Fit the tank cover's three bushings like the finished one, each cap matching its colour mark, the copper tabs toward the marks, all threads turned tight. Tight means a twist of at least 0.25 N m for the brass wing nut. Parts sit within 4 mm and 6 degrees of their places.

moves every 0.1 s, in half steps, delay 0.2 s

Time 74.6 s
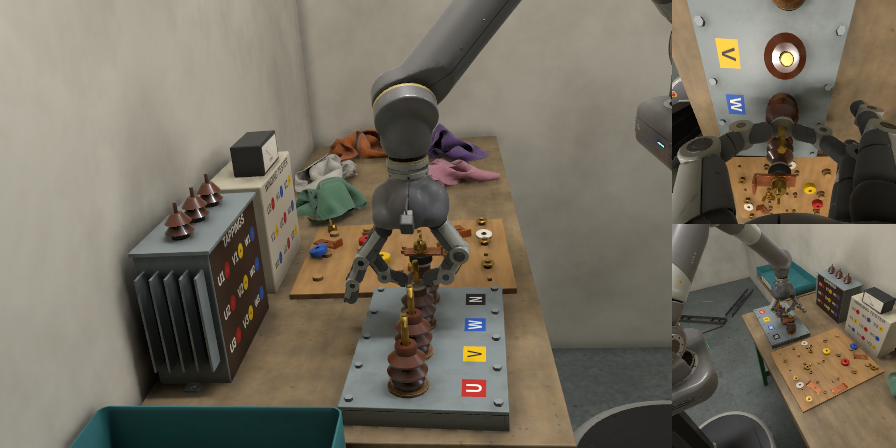C520 R518616490499600504402499519022t500474658i530595676m500520660r470602674e592484508

R501476518499492499500t500494500i500510495m500508500r500508495
R501456537496486498500t500496500i500519489r500513491
R502440552496478498500i500523486r500515489
R501444572494470497500i500518488r500511492
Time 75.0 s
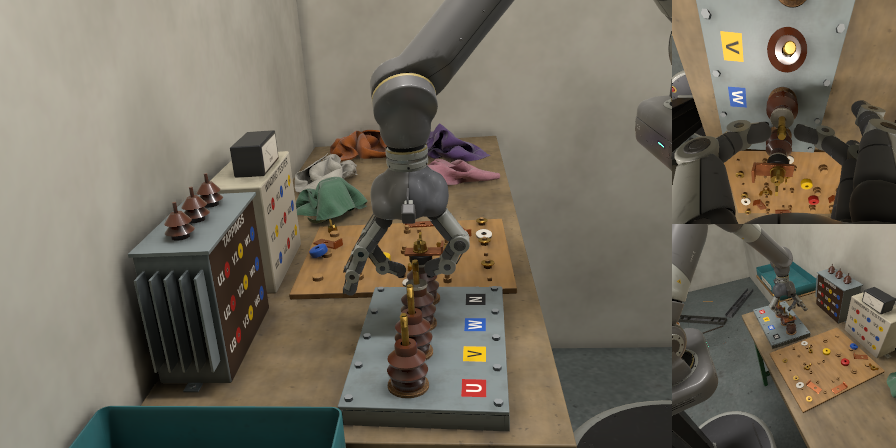C520 R518610494500600502401499513032t500470658i530603672m500526660r470609670e594480512

R501462584492464497500i500512491r500507494
R502486593492462497500r500505496
R503506595492462500500i500504496r500507494
R503524589492462500500
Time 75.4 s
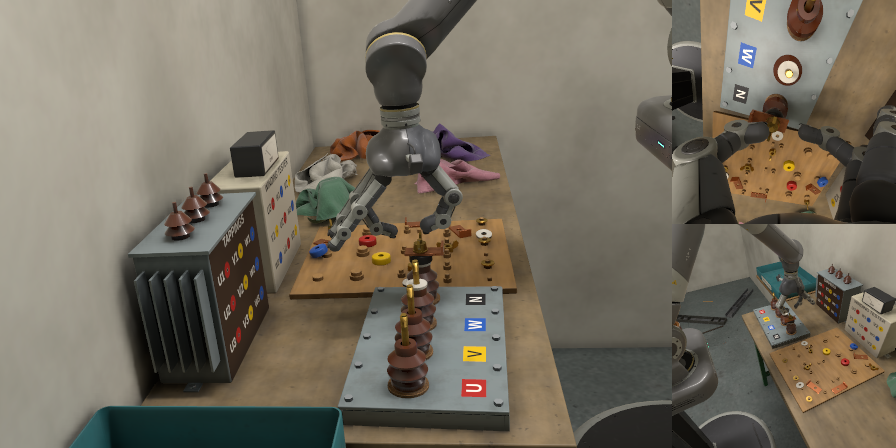C520 R519601512501600497401501486035t500469658i530622659m500528660r470618663e596472527

R504536586492464500500r500504496
R501544575494470500500
R502550558494476500500
R501552537496484501500
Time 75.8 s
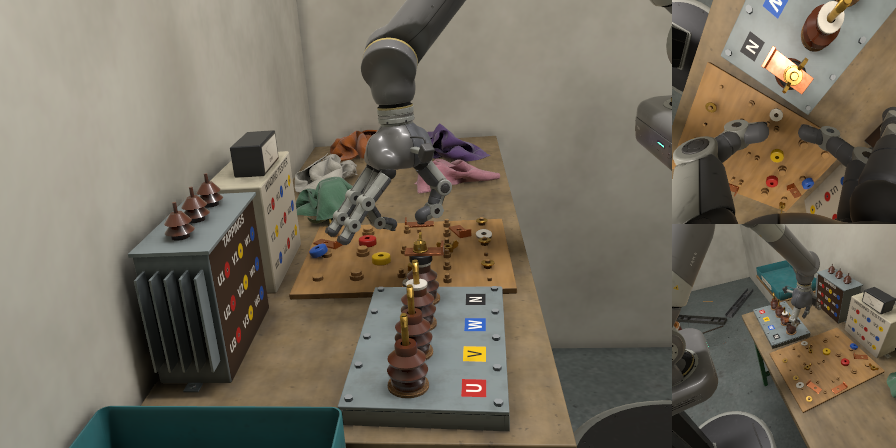C520 R519609531503600492408499460035t500469658i530624657m500528660r470624658e591473540

R501552521499492501500e474526510
R500548508500496500500e476524498
R499542501
R500532500
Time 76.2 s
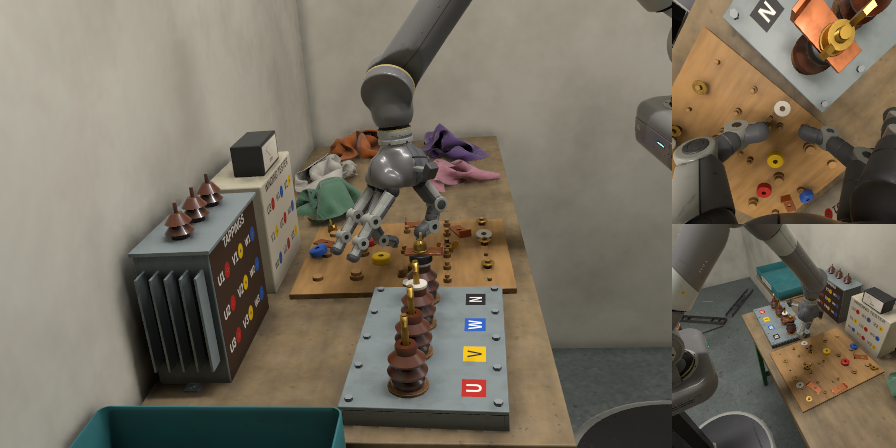C520 R519620537503599490412498452035t500469658i530624657m500528660r470624657e585479544

R501522501
R501514501
R500506500
R500502500
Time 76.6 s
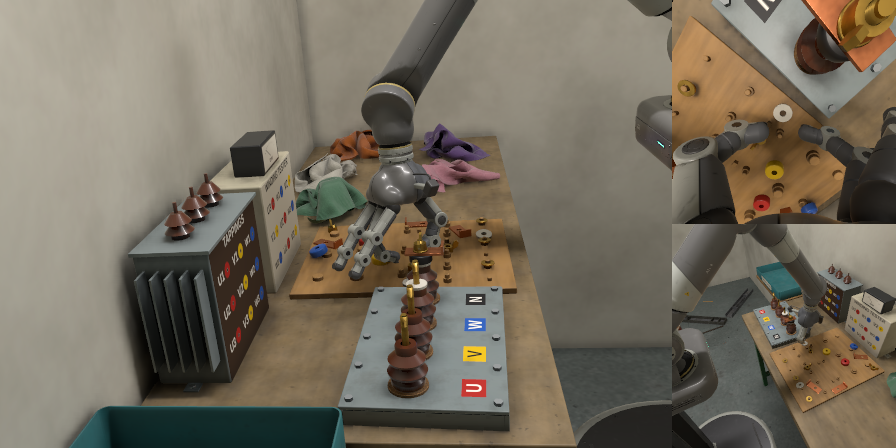C520 R519626537503599490412498452035t500469658i530624657m500528660r470624657e582482544

hold
hold
hold
R500508500
R500520497
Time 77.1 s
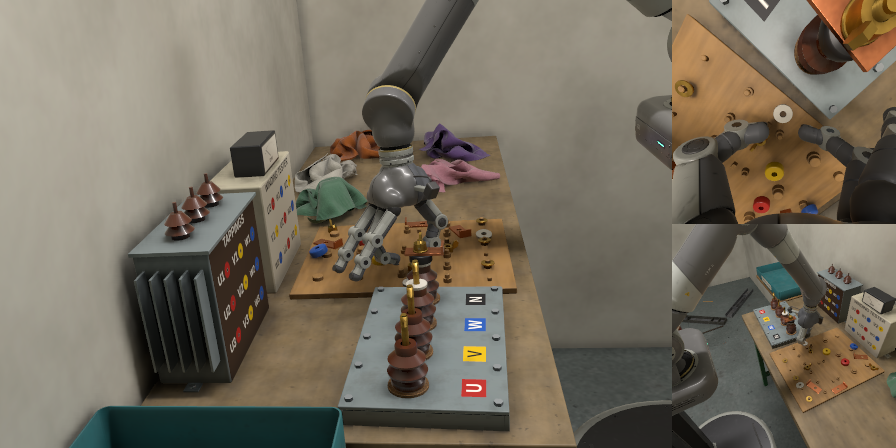C520 R519626537503599490412498452035t500469658i530624657m500528660r470624657e582482544

R500530497
R500536497
R500534497
R502528496
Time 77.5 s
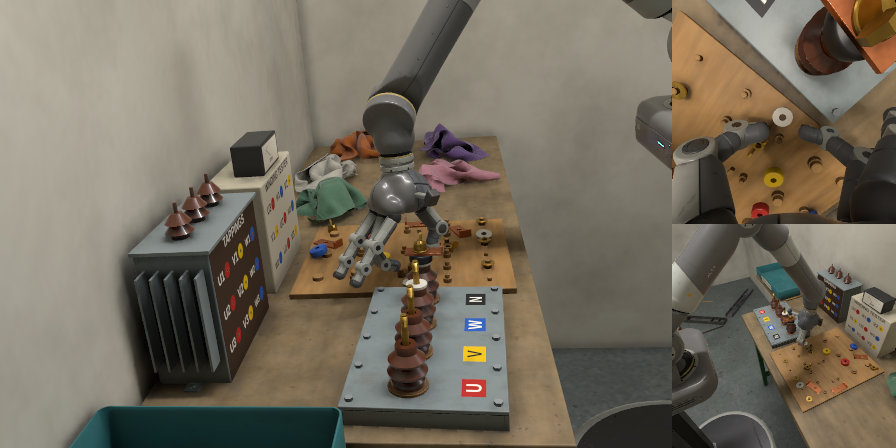C520 R519631536503599490412498452035t500469658i530624657m500528660r470624657e579486544

R500518497
R501510499t500504500m500495500
R500506500t500505500
Rt500505500m500495500
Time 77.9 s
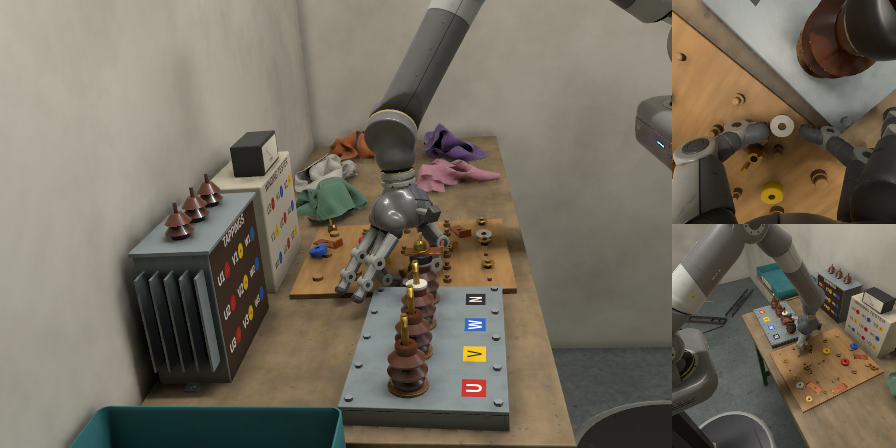C520 R519637536503599490412498452035t500469658i530624657m500528660r470624657e576489544

Rt500504500m500495500
Rm500495500
Rt500503500m500495500
Rt500499499m500499499
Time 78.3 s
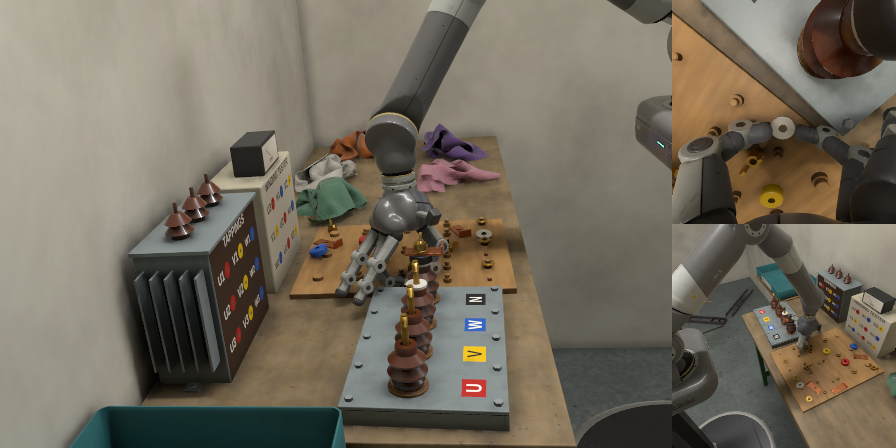C520 R519637536503599490412498452024t500474658i530624657m500522660r470624657e576489544

Rt500501499i500498502m500496498r500498502
Rt500502497i500494505m500494496r500494505
Rt500504498i500493506m500493497r500493506
Ri500492506r500492506
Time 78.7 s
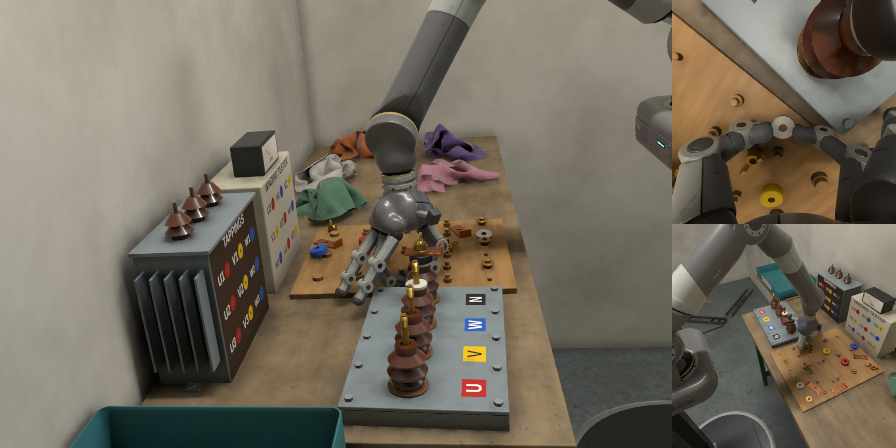C520 R519637536503599490412498452023t500474658i530624658m500520660r470624658e576489544

R500498500t500505498i500492506m500492497r500492506
R500490500i500492506r500492506
R500476500t500506498i500492505r500492505
R501454499i500492505r500492505
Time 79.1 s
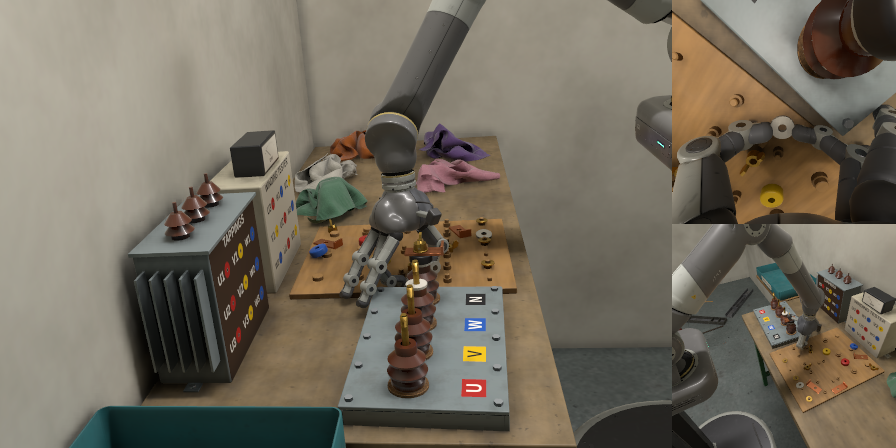C520 R519637536503599490412498452022t500474658i530615665m500520660r470614665e577489544

R501434499i500492505r500492505
R500418494500502500500i500492505m500491496r500492505
R499412487500504500500i500492505r500492505
R497412470500510500500i500492504r500493504
